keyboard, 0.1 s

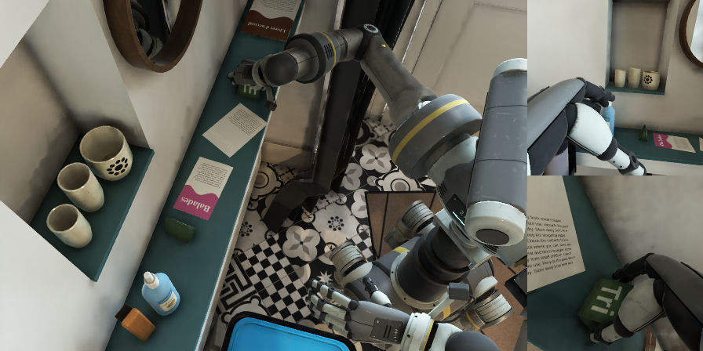R -36 927 793, 12 90 42, -96 0 29, 69, tips 13 0 105, 19 82 106, 5 80 105, -8 34 55, -18 33 50. L 121 694 198, -39 57 72, 91 38 19, 81, tips 13 10 103, 18 -89 104, 3 -89 105, -11 -90 102, -24 -88 86. Camera 954, 0 87 49, 100 0 0

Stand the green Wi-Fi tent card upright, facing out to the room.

R> f1 z3 index 0 -3 0
